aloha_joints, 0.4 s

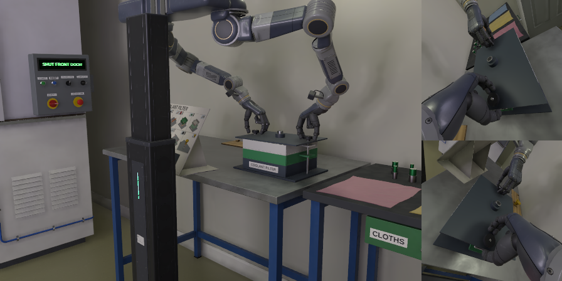R joints 67 92 -133 81 -28 48 71, 404 -323 1020, 1 0 -100, 14 99 0, 45, tips 15 17 124, 24 77 125, 6 76 125, -10 40 66, -22 39 59. L joints 24 71 -114 95 57 -33 17, 399 -52 1016, -1 0 -100, -36 93 0, 46, tips 15 -16 124, 24 -77 125, 6 -77 125, -10 -40 66, -22 -39 59. Torso joints 790. Base. Camera -881 -1180 1270, 66 73 -17, 74 -67 -1
[0.414, 1.245, -1.985, 1.655, 0.999, -0.579, 0.297, 0.48, 0.015, -0.016, 0.124, 0.024, -0.077, 0.125, 0.006, -0.077, 0.125, -0.010, -0.040, 0.066, -0.022, -0.039, 0.059, 1.162, 1.599, -2.327, 1.408, -0.493, 0.833, 1.244, 0.47, 0.015, 0.017, 0.124, 0.024, 0.077, 0.125, 0.006, 0.076, 0.125, -0.010, 0.040, 0.066, -0.022, 0.039, 0.059, 0.790, 0.000, 0.000, 0.000]

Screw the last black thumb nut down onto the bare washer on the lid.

[0.414, 1.247, -1.985, 1.656, 1.000, -0.579, 0.299, 0.48, 0.015, -0.016, 0.124, 0.024, -0.078, 0.125, 0.007, -0.077, 0.125, -0.010, -0.040, 0.066, -0.021, -0.039, 0.059, 1.019, 1.521, -2.225, 1.215, -0.699, 1.212, 0.991, 0.47, 0.015, 0.016, 0.124, 0.024, 0.077, 0.125, 0.006, 0.077, 0.125, -0.010, 0.040, 0.066, -0.022, 0.039, 0.059, 0.791, 0.000, 0.000, 0.000]
